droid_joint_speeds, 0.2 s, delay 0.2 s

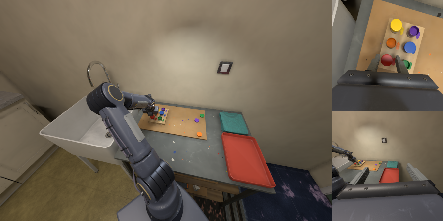R joints 8 -17 -33 110 59 88 69, 334 -287 1225, 57 81 -10, 82 -57 5, 110. L joints 106 26 55 101 120 -30 35, 282 654 880, 25 34 -91, 81 -59 0, 45. Torso joints 486. Base. Head 56 43. Camera 17 70 1506, 41 61 -68, 83 -56 0

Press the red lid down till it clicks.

[0.00, 0.00, 0.00, 0.00, 0.00, 0.00, 0.00, 0.00, -0.01, 0.01, -0.01, -0.02, -0.01, -0.01, 0.00, 0.86, 0.000, 0.000, 0.000, 0.00, 0.00, 0.00]
